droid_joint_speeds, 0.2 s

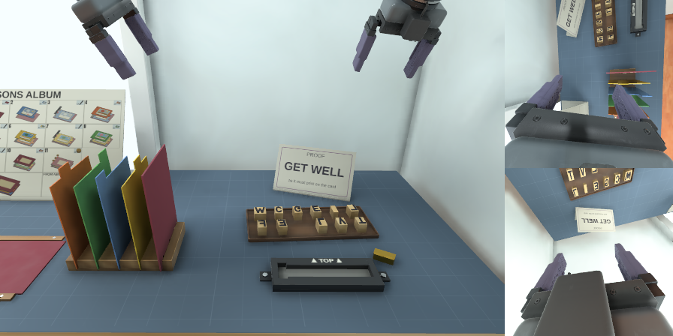R joints -46 37 41 126 -66 -31 -97, 289 -461 360, 46 4 -89, 15 98 12, 94. L joints 71 34 -99 117 -49 -24 -136, 373 1 372, 13 -45 -88, -88 36 -32, 94. Torso joints 738. Base. Camera -310 -89 442, 89 -17 -41, -19 -98 0

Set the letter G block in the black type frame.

[-0.01, 0.00, 0.01, 0.00, 0.00, 0.00, 0.00, 0.00, 0.00, 0.00, 0.00, 0.00, 0.00, 0.00, 0.00, 0.00, 0.000, 0.228, -0.083, 0.23]
